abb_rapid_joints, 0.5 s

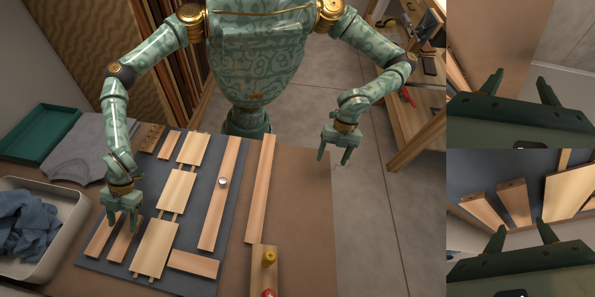R joints 82 54 -91 64 78 -52 55, 658 -498 878, 54 -19 -82, 32 95 0, 62. L joints 67 52 -72 115 83 -91 70, 497 208 893, 34 -11 -93, 32 95 0, 70. Torso joints 312. Base. Camera 913 -185 1569, -60 2 -80, 8 100 -3
T_ROB_R: MoveAbsJ [82.1,54.1,-91.2,63.5,78.2,-51.7,54.8], vmax, fine, tool0;
T_ROB_R: g_MoveTo 62.4;
T_ROB_L: MoveAbsJ [67.0,51.5,-71.7,115.4,82.9,-91.1,70.0], vmax, fine, tool0;
T_ROB_L: g_MoveTo 69.6;
Set_torso [312.4];
Set_base [0.0,0.0,0.0];

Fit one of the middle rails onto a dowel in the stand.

T_ROB_R: MoveAbsJ [81.7,53.9,-91.1,63.1,78.3,-51.0,53.8], vmax, fine, tool0;
Set_base [-0.2,0.2,0.0];
